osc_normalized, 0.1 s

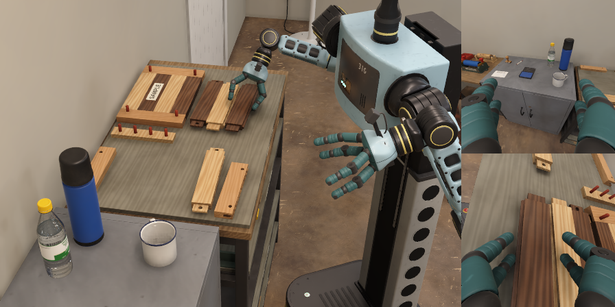R 271 -427 58, 57 40 -71, 79 -50 35, 68, tips 19 -42 131, 19 42 131, -19 42 131, -19 -43 131. L 385 374 408, 90 -24 -38, -27 -96 -4, 112, tips 19 66 131, 19 -66 131, -19 -66 131, -19 66 131. Base. Camera 906 1286 1222, -26 -75 -60, -94 33 -1

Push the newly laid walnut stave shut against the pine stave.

[0.004, -0.002, 0.001, 0.000, 0.000, 0.000, -0.21, 0.000, 0.000, 0.000, 0.000, 0.000, 0.000, 0.000, 0.000, 0.000, 0.000, 0.000, 0.000, 0.000, 0.000, 0.000, 0.000, 0.000, 0.000, -1.00, 0.000, 0.000, 0.000, 0.000, 0.000, 0.000, 0.000, 0.000, 0.000, 0.000, 0.000, 0.000, 0.000, 0.000, 0.000]
